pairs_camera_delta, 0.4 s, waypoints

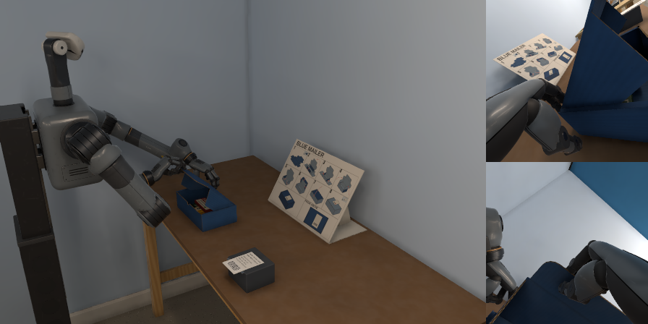R -251 27 1936, 80 19 57, 33 -93 -15, 0, tips 16 39 123, 24 52 125, 6 53 124, -13 40 64. L -160 114 2118, 22 95 20, -87 11 47, 55, tips 16 -11 124, 27 -83 125, 6 -83 125, -13 -40 67. Base. Camera 1759, -2 -93 -38

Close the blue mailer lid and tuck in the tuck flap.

R: position x=+21 y=-28 z=+3 rotation rx=+2.9 ry=+2.0 rz=-5.0 grip=+1 thumb thumb_x=+5 thumb_y=+32 thumb_z=-16 index index_x=-2 index_y=-20 index_z=-9 middle middle_x=+0 middle_y=-13 middle_z=-8 ring ring_x=+0 ring_y=+0 ring_z=-4 | L: position x=+0 y=+0 z=+0 grip=-1 thumb thumb_x=+0 thumb_y=+0 thumb_z=+0 index index_x=+0 index_y=+1 index_z=+0 middle middle_x=+0 middle_y=+0 middle_z=+0 ring ring_x=+0 ring_y=+0 ring_z=+0 | base forward=+0 left=+0 turn_left=+0.0
